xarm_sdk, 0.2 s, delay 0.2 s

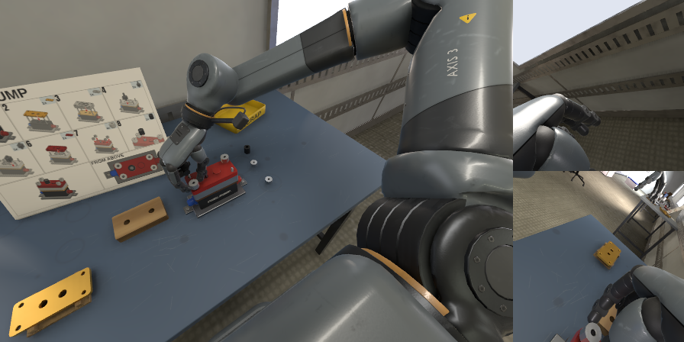R 433 -60 940, -1 0 -100, -16 99 0, 9, tips 17 28 123, 25 64 125, 6 44 75, -13 40 66. L 313 566 1011, 0 1 -100, -70 -71 -1, 96, tips 17 13 122, 29 -106 123, 6 -107 125, -18 -107 121. Base. Camera 118 -41 1285, 57 -35 -74, -52 -85 0
right.set_servo_cartesian([432.7, -59.5, 940.2, -179.8, -0.5, -171.0])
right.set_gripper_position(82)
right.move_thumb(16.7, 28.0, 123.1)
right.move_index(25.0, 63.8, 124.9)
right.move_middle(5.6, 43.7, 75.0)
right.move_ring(-13.1, 40.3, 66.3)
left.set_servo_cartesian([312.9, 566.5, 1011.0, -179.6, 0.3, -44.5])
left.set_gripper_position(850)
left.move_thumb(16.9, 12.7, 122.0)
left.move_index(29.1, -106.0, 123.5)
left.move_middle(5.6, -106.9, 124.6)
left.move_ring(-18.0, -107.0, 121.0)
base.move(0.0, 0.0, 0.0)

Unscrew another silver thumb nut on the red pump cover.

right.set_servo_cartesian([431.9, -58.1, 940.4, -179.8, -0.5, -151.7])
right.set_gripper_position(0)
right.move_thumb(18.6, 41.5, 119.3)
right.move_index(23.9, 49.0, 119.3)
right.move_middle(5.6, 43.7, 72.0)
right.move_ring(-13.1, 40.3, 64.4)
left.set_servo_cartesian([312.6, 566.4, 1011.1, -179.5, 0.3, -44.5])
base.move(-0.1, 0.0, 0.0)
